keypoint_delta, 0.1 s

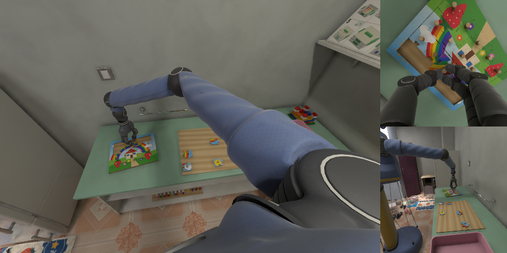R -414 823 666, 0 100 0, -45 0 -89, 1, tips 0 -13 176, 15 13 179, -15 7 177. Base. Head -31 45. Camera 902, 0 71 70, 100 0 0

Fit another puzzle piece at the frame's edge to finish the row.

R439500481497499497501499505t500505498i500493497m500499500 B500500500
